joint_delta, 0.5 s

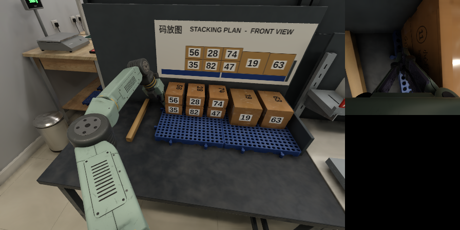R joints -37 94 86 53 71 73 -1, 961 23 881, 29 -39 -87, -29 -91 31, 0. Torso joints 611. Base. Head -1 38. Camera 243 -2 1353, 79 -2 -61, -2 -100 0

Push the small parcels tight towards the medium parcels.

R506504506546507481451500 B500500500 E499500
